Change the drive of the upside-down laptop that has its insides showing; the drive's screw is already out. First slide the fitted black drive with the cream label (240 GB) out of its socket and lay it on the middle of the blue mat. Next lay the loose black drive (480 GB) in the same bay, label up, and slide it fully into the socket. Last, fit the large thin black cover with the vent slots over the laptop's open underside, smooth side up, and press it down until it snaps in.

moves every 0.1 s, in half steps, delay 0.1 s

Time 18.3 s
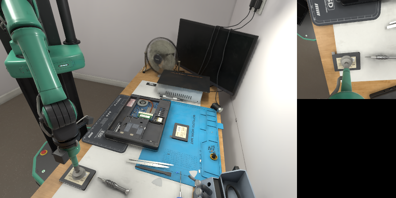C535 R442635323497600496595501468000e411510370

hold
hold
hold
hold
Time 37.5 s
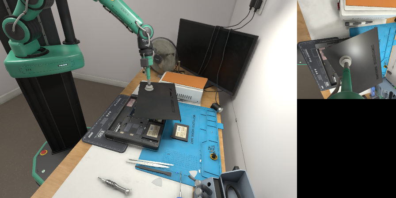C535 R503606417511597477590481462000e431495430

R482532471496530501500
R487562480496520501500
R493580490496510501500
R499578496
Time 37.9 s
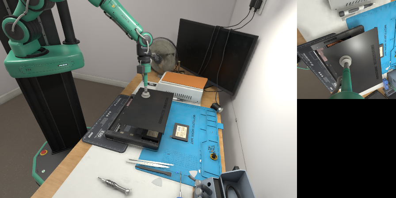C535 R500617413506597475583482447000e435502428

R501562499
R501542499
R503520500497500500500
R501508499
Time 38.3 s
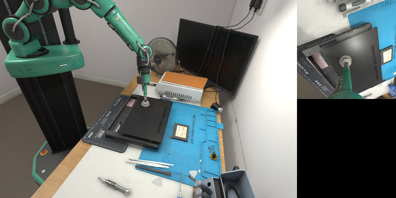C535 R500627413506597475583482447000e438508428

Re508492500
hold
hold
hold
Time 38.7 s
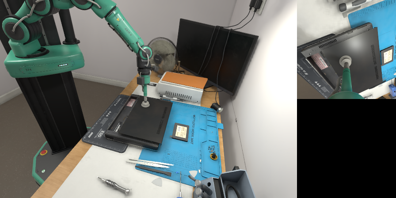C535 R500627413506597475583482447000e438508428

hold
hold
R503500500
R504502499
R504502499
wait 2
R496502501499500501500
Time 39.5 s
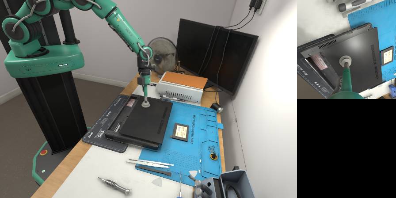C535 R501627413506597475583482447000e439508428

R493506504500500500500
R493506504
R496502504
R501502501
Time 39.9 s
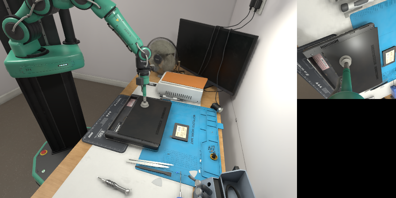C535 R499628414506597476583482447000e438507429

R503502503
R501504501
R501504499
hold
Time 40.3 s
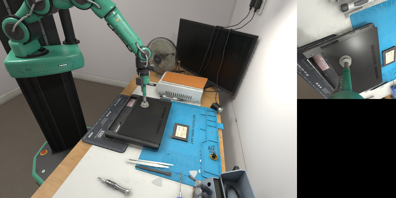C535 R499628414507597476583481447000e438507429

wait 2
R501502499
R501500499
R502500496
R503502494
hold
R503504497
hold
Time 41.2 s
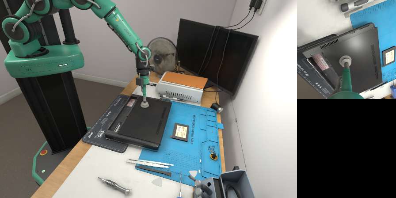C535 R499628414507597476583481447000e438508428

hold
hold
R503502497
R502500496
R503500494
hold
R503502494
R503504494
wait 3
R503502494
R503500494
R505500493
hold
R505502493499498501500
hold
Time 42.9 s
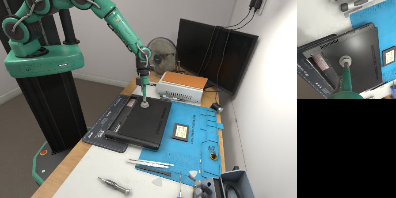C535 R499628414506597476583482447000e438508428

R505504493
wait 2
R505506493
R505510493
R505516493
R505524493
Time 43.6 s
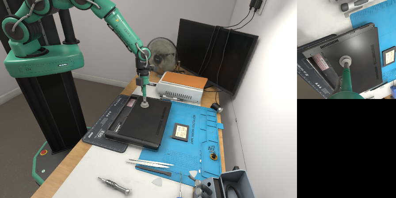C535 R499628413507597477583482447000e439508428

R503530494
R503536494
R503540494
R503542494
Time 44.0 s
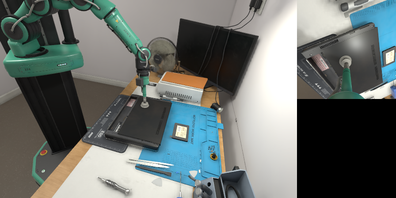C535 R500629413507597476583481447000e439509428

R504502499497500503500
hold
hold
R504502499497498500500
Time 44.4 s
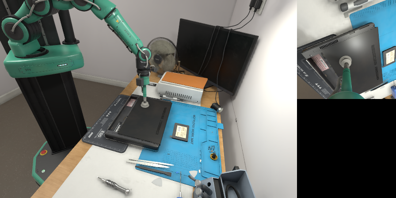C535 R500629413506597476583482447000e439508428

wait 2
R506500500
hold
R504498502
hold
R504498502
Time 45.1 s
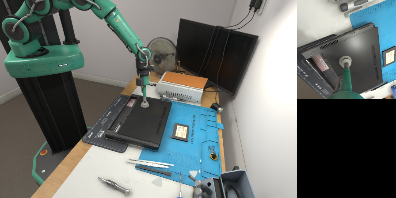C535 R500629414507597477583481447000e438508428

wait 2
R503500503497498500500
R501500504
hold
R501500504496498501500
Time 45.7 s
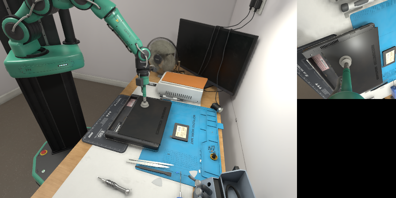C535 R499629414507597477583481447000e438508428

R500500503
R500500500
hold
R500500497
hold
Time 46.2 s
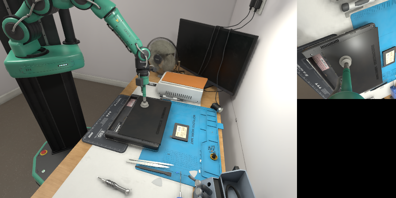C535 R499629414507597476583481448000e438507428

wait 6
R499502496
hold
hold
R501506499
R504510502
R504516502
R503522500
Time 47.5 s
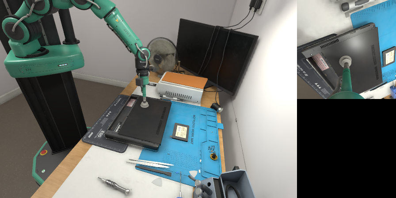C535 R499629414507597476583481448000e438508428

R503526500
R501530499499500501500
R501532499
R501534499
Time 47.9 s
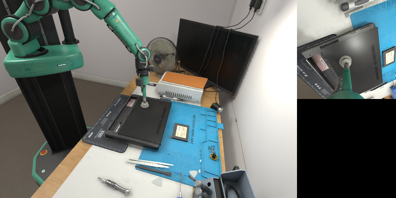C535 R500629413508597476583481448000e439509428

hold
R501532499
hold
hold
R501524499501500501530
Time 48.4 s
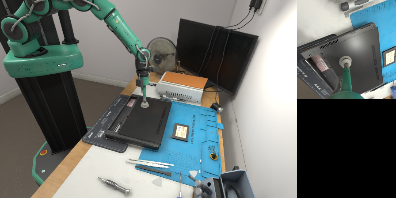C535 R500630413508597476583481448000e439509428

R501516501
R501508501
R501504501
R499492501
